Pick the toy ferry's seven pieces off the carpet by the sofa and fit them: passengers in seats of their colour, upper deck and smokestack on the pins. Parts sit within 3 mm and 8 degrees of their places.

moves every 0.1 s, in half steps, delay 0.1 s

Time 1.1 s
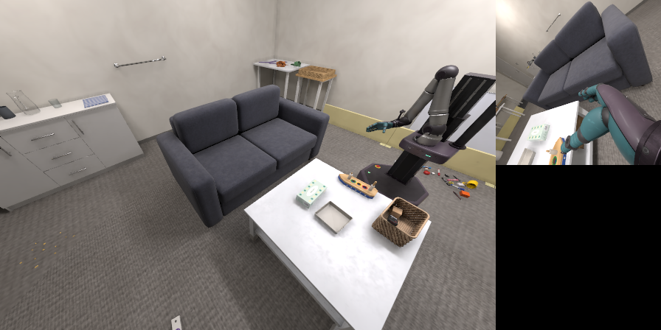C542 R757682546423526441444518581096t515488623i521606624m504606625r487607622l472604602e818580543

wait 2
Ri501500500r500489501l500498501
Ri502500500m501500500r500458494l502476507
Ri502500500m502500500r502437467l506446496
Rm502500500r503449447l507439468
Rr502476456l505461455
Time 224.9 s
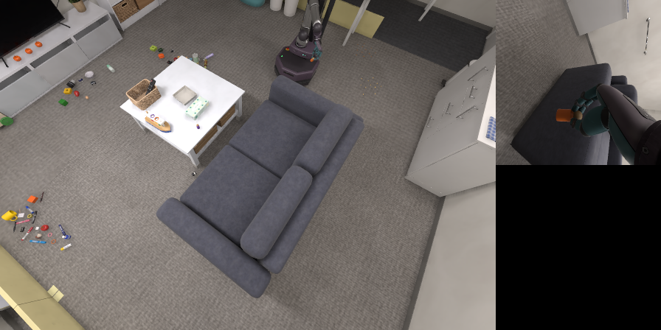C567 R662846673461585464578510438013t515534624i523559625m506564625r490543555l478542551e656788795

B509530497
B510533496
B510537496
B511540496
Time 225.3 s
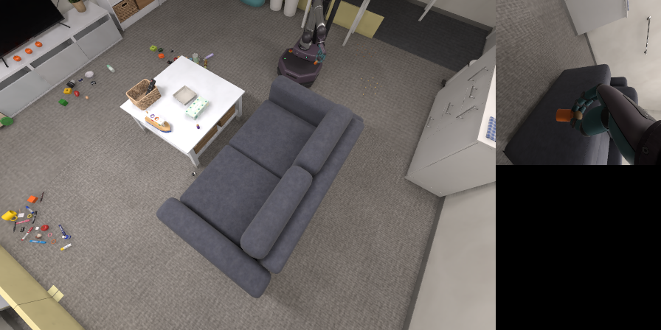C567 R670846664460585465577510438013t515534624i523559625m506564625r490543555l478542551e664788786

B512544496
B513547496
B514550495
B515552495
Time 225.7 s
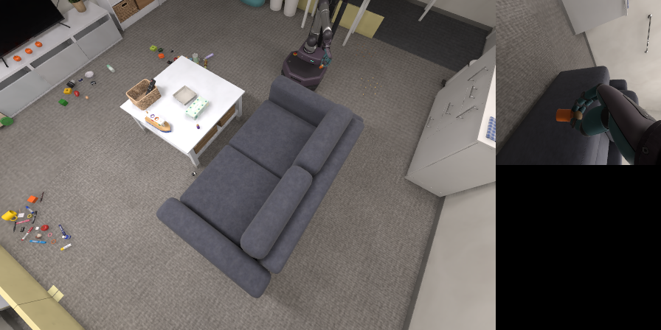C567 R684846649460585465577510437013t515534624i523559625m506564625r490543555l478542551e681788769

B516555495
B516558494
B517561494
B518563494
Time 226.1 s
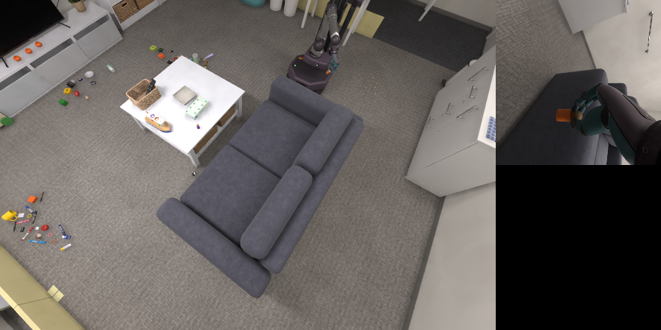C567 R696846633459585466576510435013t515534624i523559625m506564625r490543555l478542551e692788756

B518565494
B519567493
B519569493
B520571493
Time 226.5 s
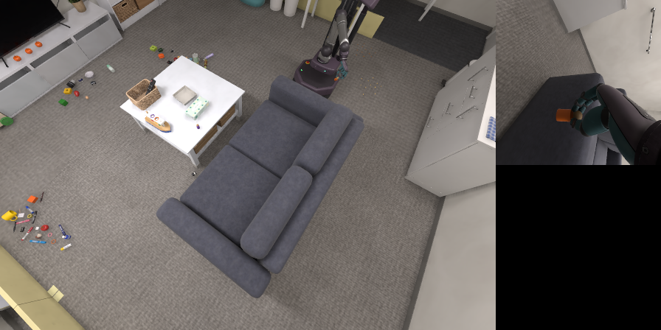C567 R712846612459585467574510434013t515534624i523559625m506564625r490543555l478542551e711788736

B520572493
B521574493
B521575492
B522576492
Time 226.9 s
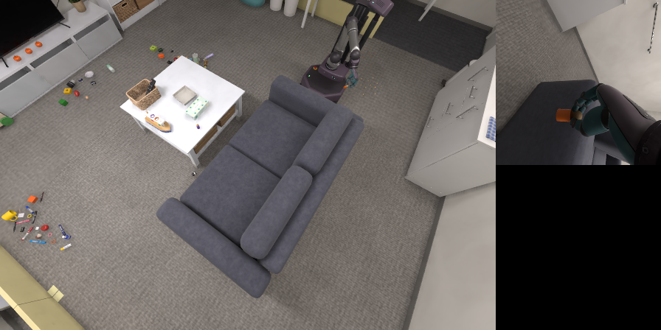C567 R730846589458585467573510433013t515534624i523559625m506564625r490543555l478542551e731788713

B522576492
B522577493
B522578493
B522578492
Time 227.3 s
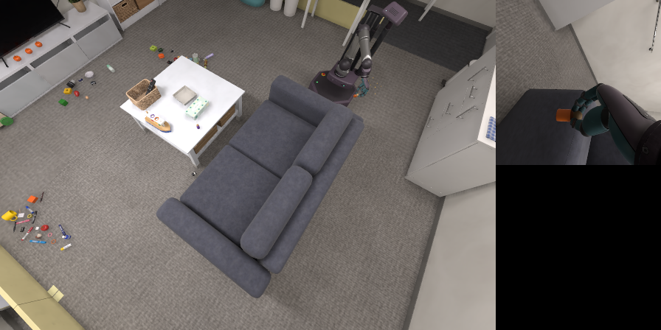C567 R748846564457585468572510431013t515534624i523559625m506564625r490543555l478542551e751788688

B522578492
B522577492
B522577493
B521576493
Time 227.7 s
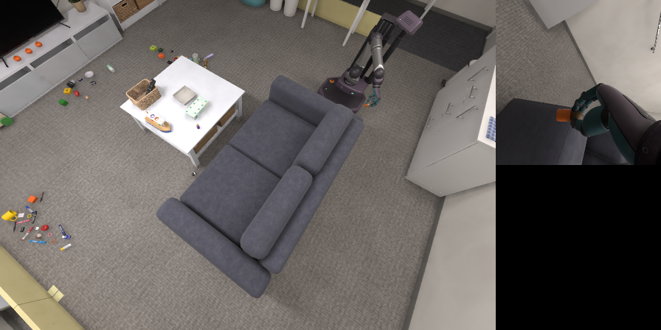C567 R768846535457585470570510429013t515534624i523559625m506564625r490543555l478542551e776788655

B521576493
B521575492
B521574492
B521572493
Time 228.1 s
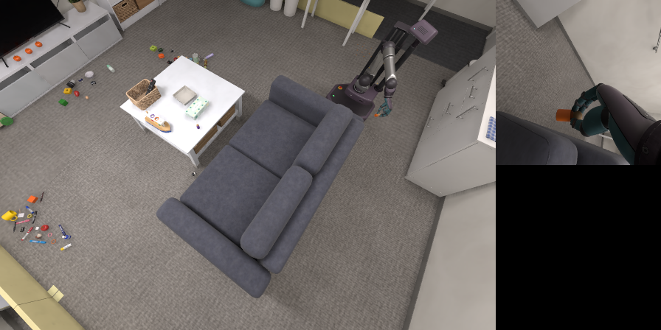C567 R782846513456585470568510428013t515534624i523559625m506564625r490543555l478542551e791788636

B520571493
B520569493
B519567493
B518565494
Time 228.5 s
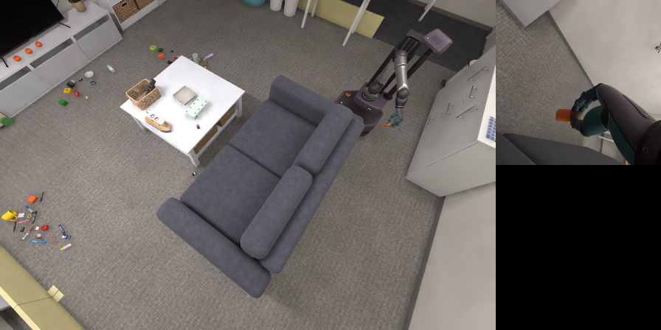C567 R797846489455585471567510426013t515534624i523559625m506564625r490543555l478542551e809788612

B517563494
B517561494
B517558494
B516556495
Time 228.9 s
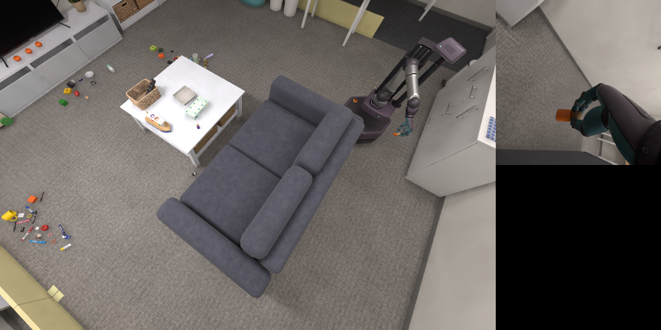C567 R810846467455585472566510425013t515534624i523559625m506564625r490543555l478542551e824788590

B515553495
B514550495
B513547495
B512543496
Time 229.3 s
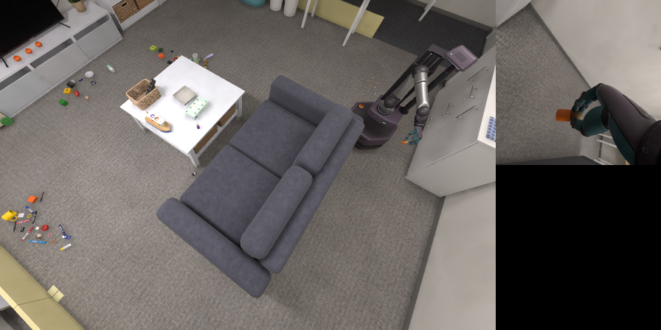C567 R820846449455585473565510424013t515534624i523559625m506564625r490543555l478542551e837788571

B511540496
Rt499509497i500499500 B510537496
B509534496
B508530497
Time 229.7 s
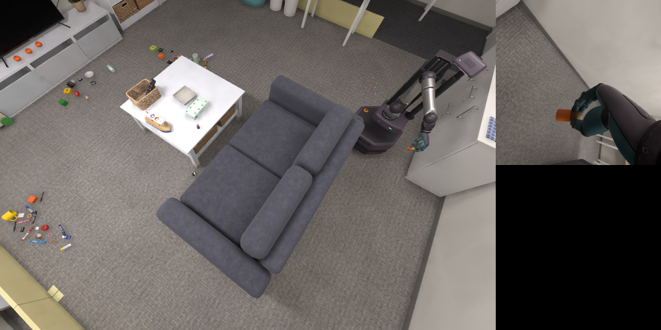C567 R828846436454585473564510424013t514534624i523559625m506564625r490543555l478542551e846788556

B507526498
B507522498
B506519498
B504515498
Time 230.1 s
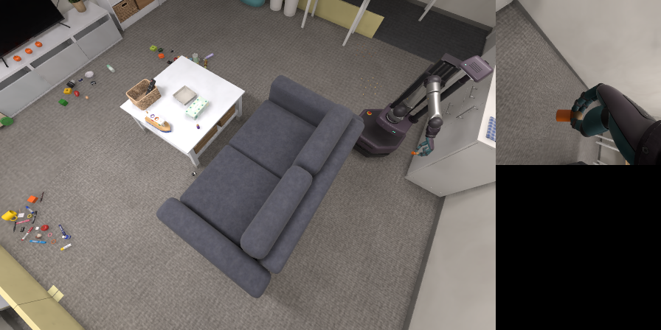C567 R833846427454585474563510423013t514534624i523559625m506564625r490543555l478542551e852788547

B503511499
B502507500
hold
B501502499
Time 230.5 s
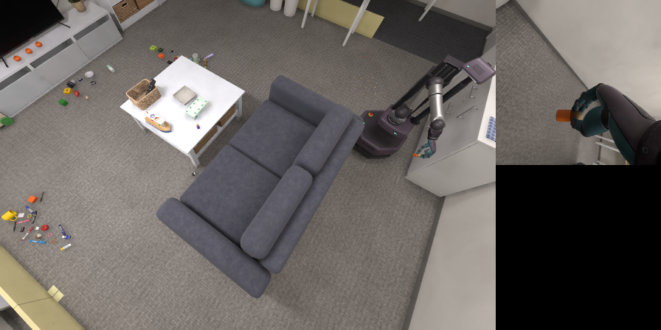C567 R835846423454585474563510423013t514534624i523559625m506564625r490543555l478542551e855788542

B503502499
B507503499
B511504498
B515506497
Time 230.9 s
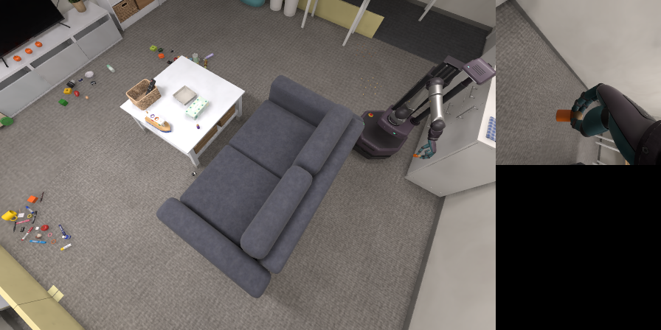C567 R834846421454585474563510423013t514534624i523559625m506564625r490543555l478542551e855788541

B518508497
B521510497
B524511496
B528512495
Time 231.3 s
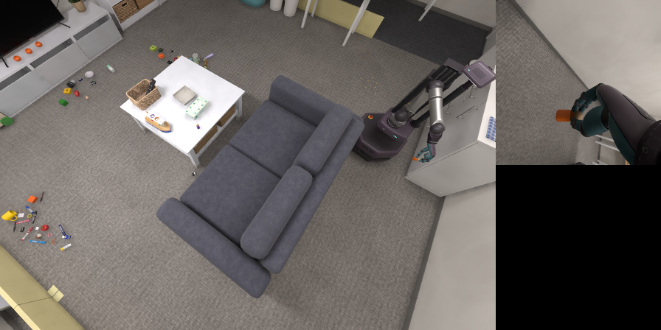C567 R830846414454585474562510422013t514534624i523559625m506564625r490543555l478542551e852788534

B531513494
B534515494
B536516494
B539518493
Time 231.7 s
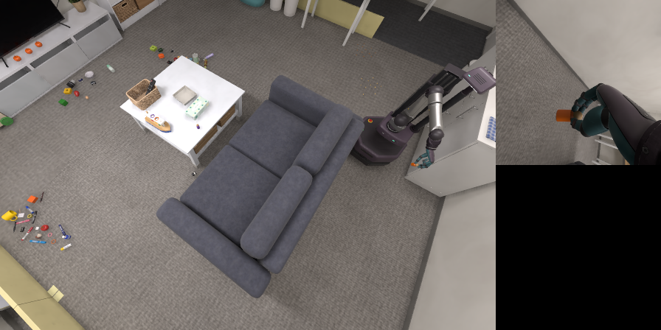C567 R823846401453585475561510421013t514534624i523559625m506564625r490543555l478542551e847788521

B543519492
B546520492
B548521492
B550522491
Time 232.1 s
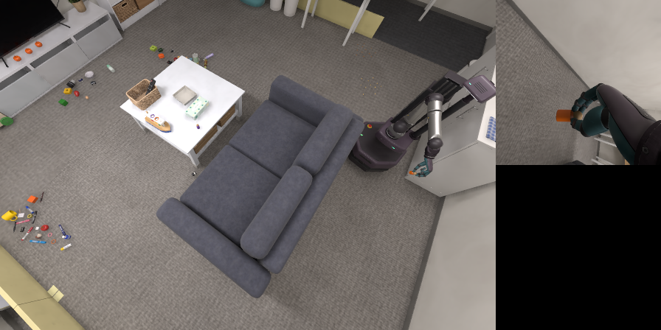C567 R814846383453585476559510420013t514534624i523559625m506564625r490543555l478542551e841788504

B553523490
B556524490
B558525490
B560526490
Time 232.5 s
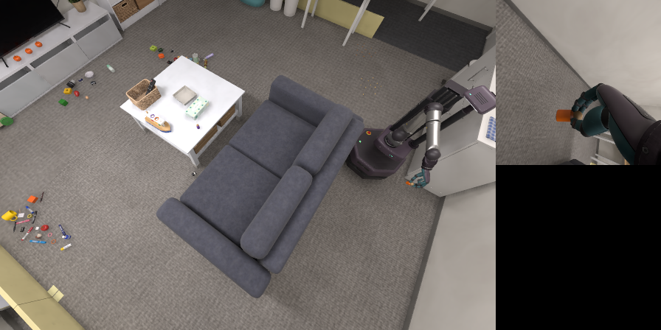C567 R801846362452585477557510418013t514534624i523559625m506564625r490543555l478542551e831788482

B562527489
B564528489
B566528488
B567529488
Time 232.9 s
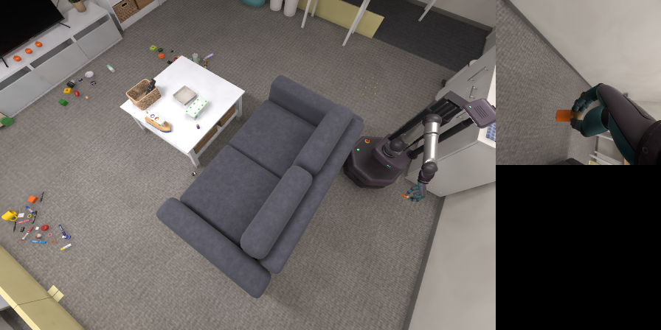C567 R786846338451585479554510417013t514534624i523559625m506564625r490543555l478542551e820788457

B568530488
B570530488
B571530487
B572531487
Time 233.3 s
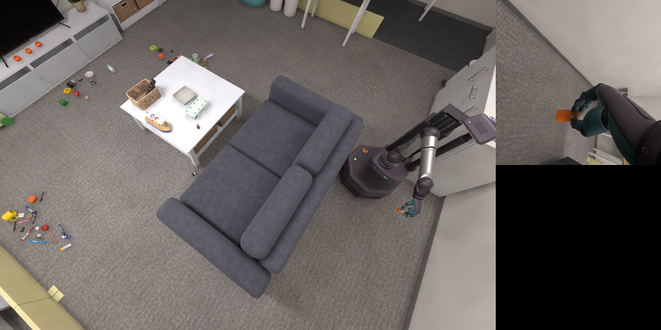C567 R768846312451585481551510415013t514534624i523559625m506564625r490543555l478542551e807788430

Rt501509498 B573532487
B573532488
B574532487
B574532487
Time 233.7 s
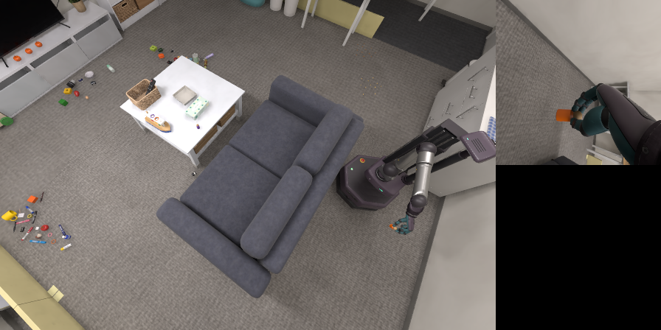C567 R746846281450585483548510413013t515534625i523559625m506564625r490543555l478542551e787788395

B575532487
B574532487
B574532487
B574532487
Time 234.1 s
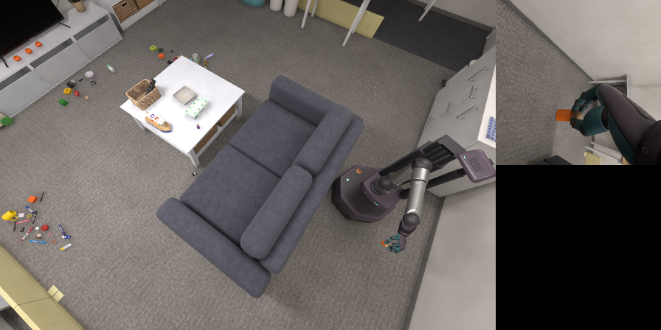C567 R727846258449585484545510411013t515534625i523559625m506564625r490543555l478542551e774788373

B574532487
B573532487
B572531487
Rt499509497 B571530487
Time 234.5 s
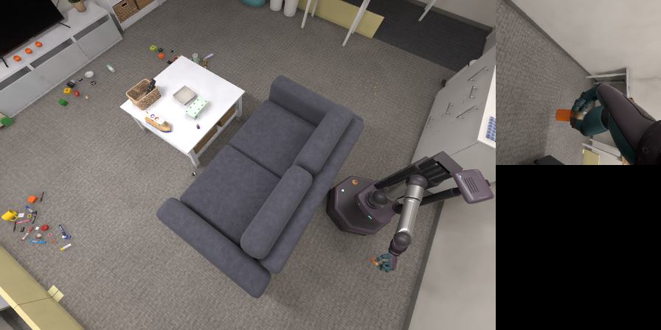C567 R705846232449585486542510410013t515534625i523559625m506564625r490543555l478542551e757788346

B570530488
B569530488
B568530488
B566529488
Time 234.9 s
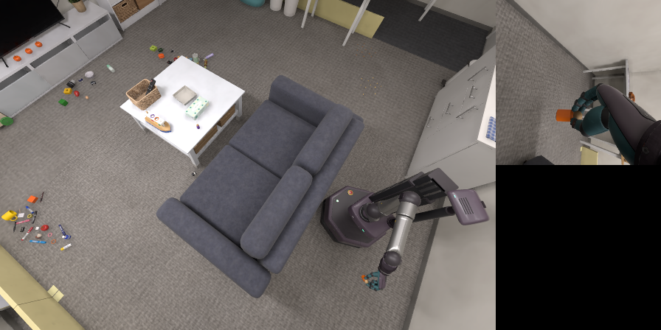C567 R683846209448585488538510408013t515534624i523559625m506564625r490543555l478542551e739788320

B564528489
B562527489
B560526490
B558525490
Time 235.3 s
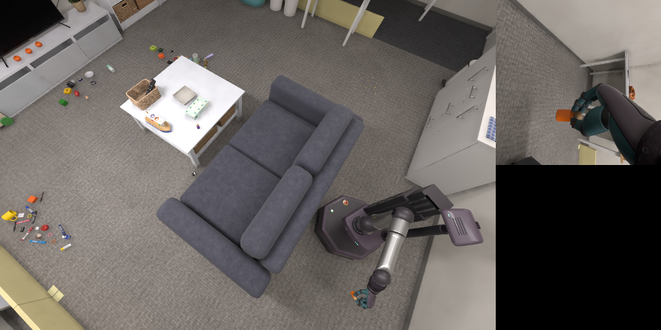C567 R663846188448585490535510407013t514534624i523559625m506564625r490543555l478542551e722788297

B556524490
B554523490
B552523491
B549522492
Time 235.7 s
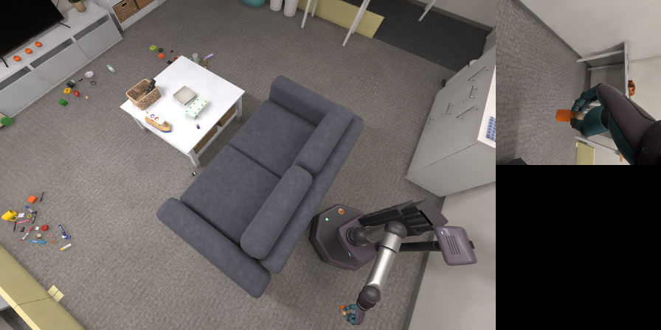C567 R644846170448585491533510406013t514534624i523559625m506564625r490543555l478542551e706788277

B546520492
B543518492
B540517492
B537517493
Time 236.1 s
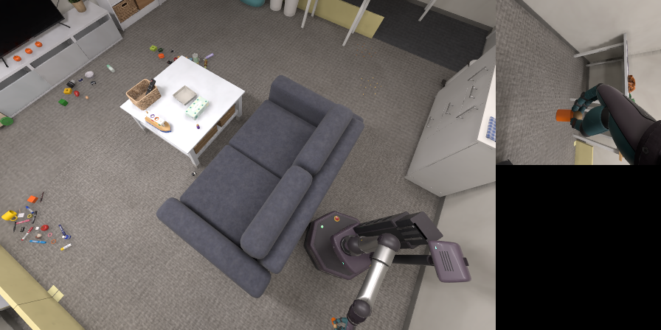C567 R629846156448585492531510405013t514534624i523559625m506564625r490543555l478542551e692788261

B535516494
B532514495
B528512495
B524511496
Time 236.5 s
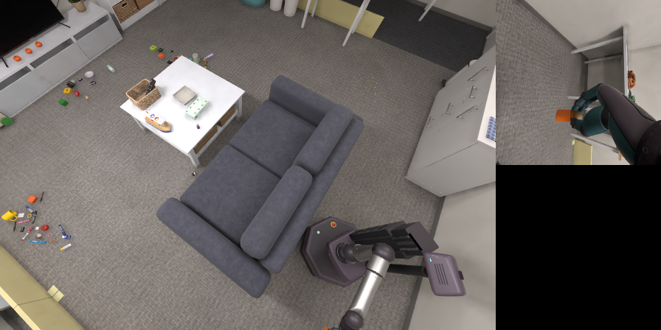C567 R617846146448585493529510405013t514534624i523559625m506564625r490543555l478542551e682788249

B522510496
B519508497
B515506497
B511505498
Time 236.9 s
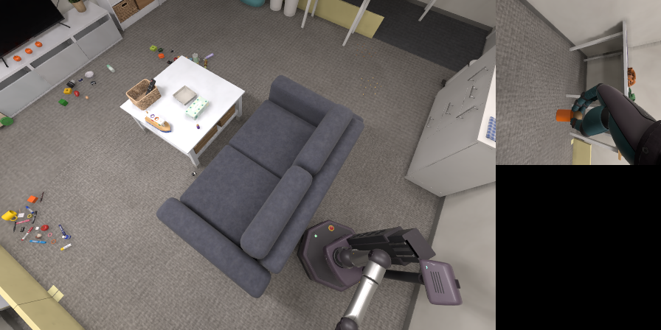C567 R610846139447585494528510405013t514534624i523559625m506564625r490543555l478542551e675788242

B508504499
B505502499
B502501499
B502503497
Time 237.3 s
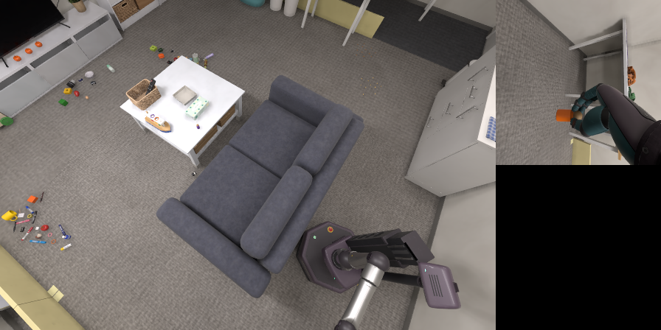C567 R607846137447585494528510404013t514534624i523559625m506564625r490543555l478542551e673788239

B505508493
B509514488
B513519484
B516524479
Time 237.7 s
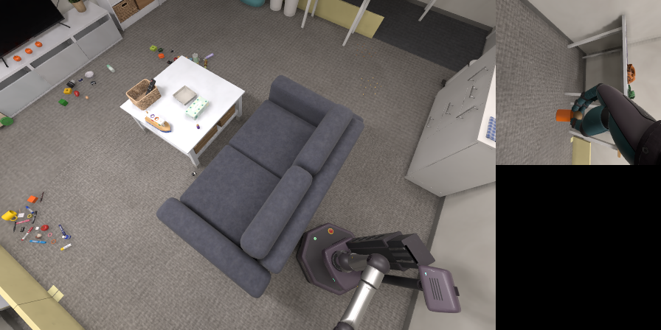C567 R604846135447585495525510404013t514534624i523559625m506564625r490543555l478542551e672788236

B520528475
B523532471
B526536468
B529540464
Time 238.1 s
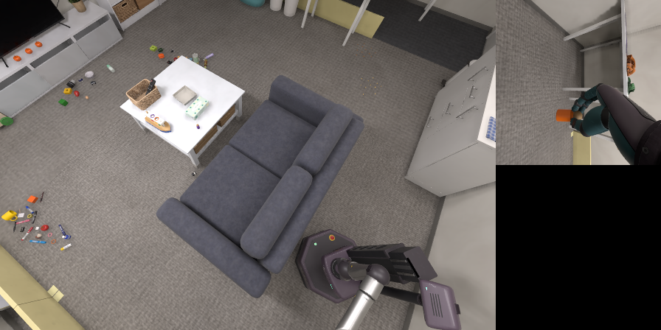C567 R591846126447585500517510402013t514534624i523559625m506564625r490543555l478542551e667788220

B532544460
B534547457
B536550454
B539553451
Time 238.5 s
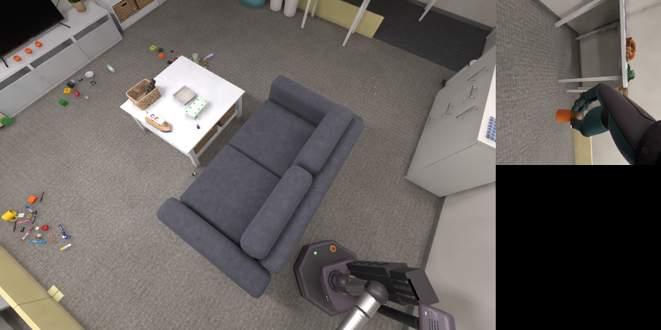C567 R573846116447585506505510401013t514534624i523559625m506564625r490543555l478542551e659788200

B541556449
B543558447
B544560446
B545561444
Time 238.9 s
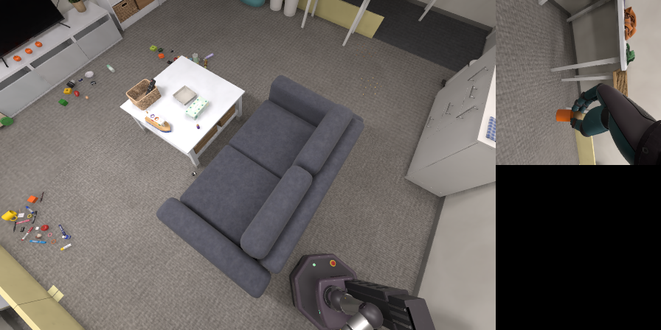C567 R551846108449585513492510401013t514534624i523559625m506564625r490543555l478542551e650788182

B546562443
B547562442
B547562442
B547562443
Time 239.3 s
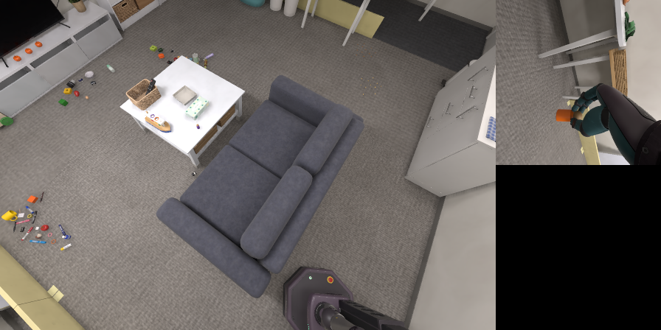C567 R522846101451585521476510404013t514534624i523559625m506564625r490543555l478542551e632788159

B546562443
B545562444
B544560445
B543559447
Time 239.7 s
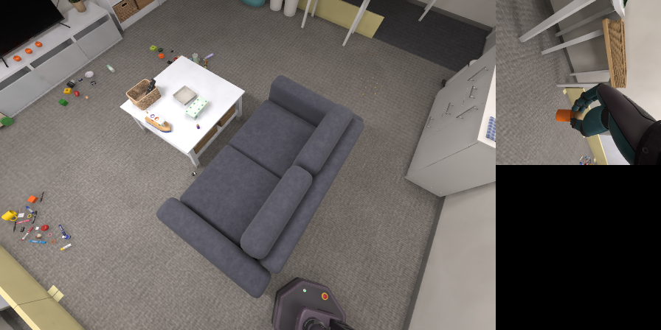C567 R494846099456585529460510409013t514534624i523559625m506564625r490543555l478542551e611788138

B542557448
B540554450
B538551453
B536548456
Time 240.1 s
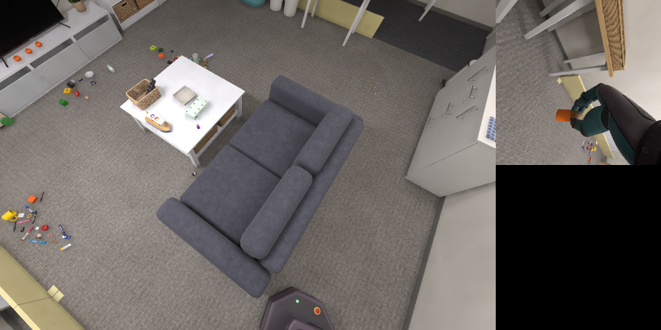C567 R467846102460585535447510416013t514534624i523559625m506564625r490543555l478542551e589788123

B533546459
B530542462
B527538465
B524534469
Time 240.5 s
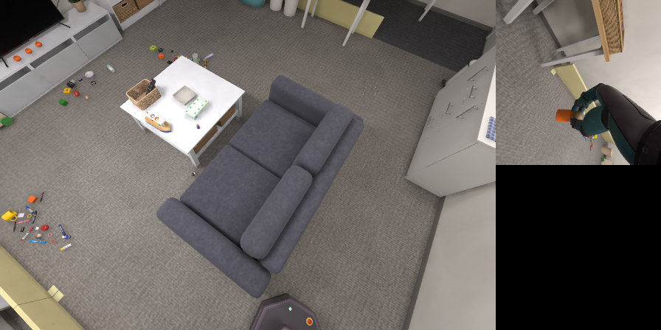C567 R447846107465585539438510422013t514534624i523559625m506564625r490543555l478542551e570788113

B520530473
B517525478
B514520482
B511515486
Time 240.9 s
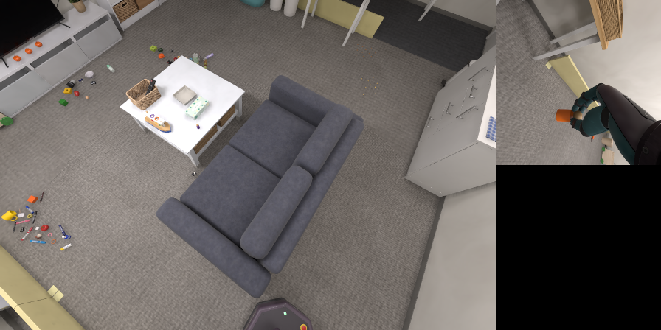C567 R435846111468585542432510427013t514534624i523559625m506564625r490543555l478542551e557788108

B507511490
B504506495
hold
hold
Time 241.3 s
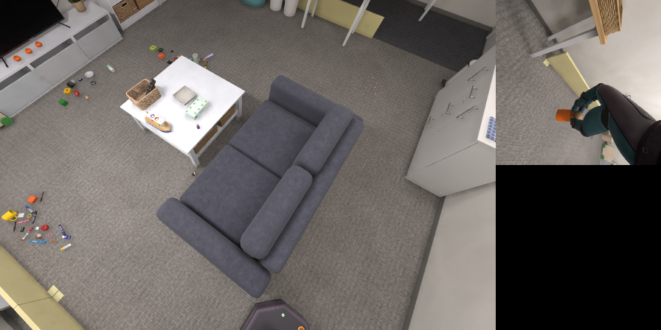C567 R431846112469585543431510429013t514534624i523559625m506564625r490543555l478542551e551788106

hold
hold
B500501499
B503506495
B508515487
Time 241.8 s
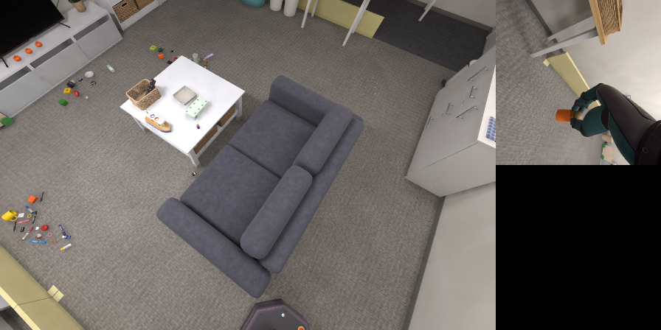C567 R431846112469585543431510429013t514534624i523559625m506564625r490543555l478542551e551788106

B514527478
B519537469
B524545462
B528551456
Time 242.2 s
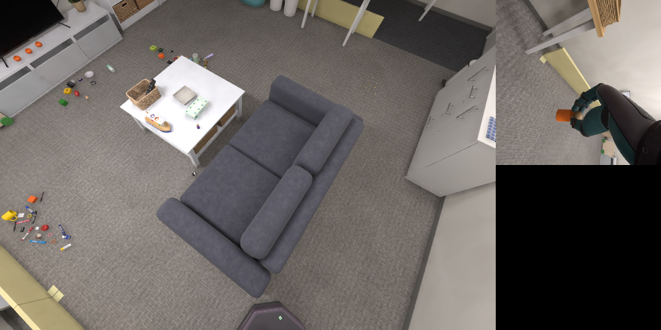C567 R423846115471585544427510433013t514534624i523559625m506564625r490543555l478542551e543788102

B532556452
B533560449
B534561447
B533560448
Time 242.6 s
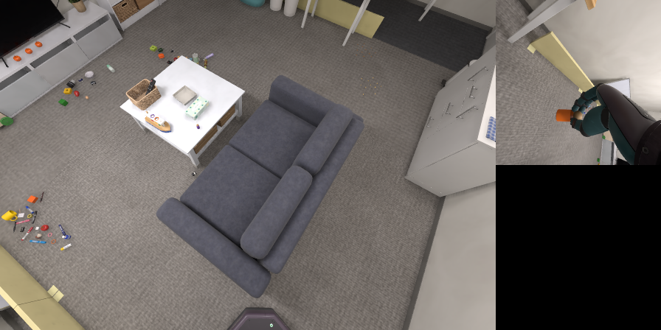C567 R400846125478585548417510445013t514534624i523559625m506564625r490543555l478542551e514788093

B532557450
B529553454
B526547460
B521539467
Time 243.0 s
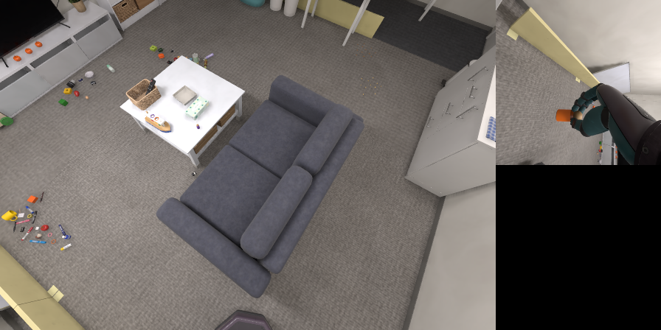C567 R384846136484585551411510455013t514534624i523559625m506564625r490543555l478542551e496788090

B516529475
B510519483
B504509492
B503503498
